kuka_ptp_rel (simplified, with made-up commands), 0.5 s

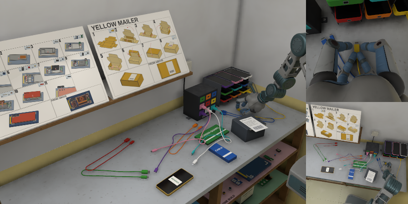R joints 22 -7 39 126 -14 -27 116, 694 -110 21, 70 4 -72, -47 -73 -49, 23, tips 0 -30 157, 28 0 157, 0 11 157, -11 0 157. Torso joints 578. Base. Camera -368 1014 854, 78 -41 -47, -47 -88 -1

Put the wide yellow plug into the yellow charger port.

PTP_REL {A1 -0.69, A2 0.26, A3 -3.52, A4 0.88, A5 0.57, A6 2.67, A7 0.86}
GRIP(7.1)
SET_middle({middle_x 1.0, middle_y -0.5, middle_z 1.8})
SET_ring({ring_x 2.5, ring_y 0.0, ring_z 0.8})
